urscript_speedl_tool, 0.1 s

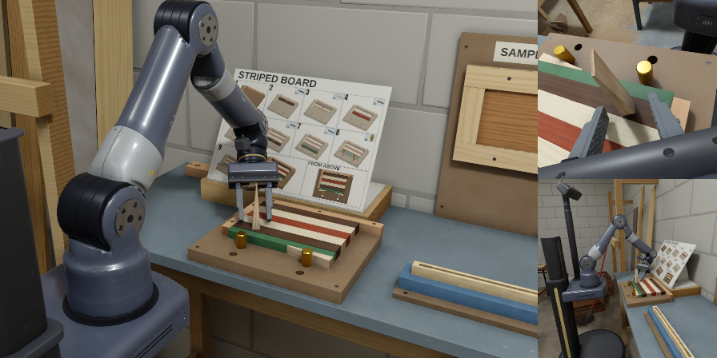R -19 529 1091, 7 70 -71, -100 1 -9, 50. Base. Camera 601, 1 38 93, 100 -2 0

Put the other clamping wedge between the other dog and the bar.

speedl(in_tool([0.001, 0.006, 0.002, 0.00, 0.00, 0.00]), a=5)
rq_move(140)
set_base([0.000, 0.000, 0.00])
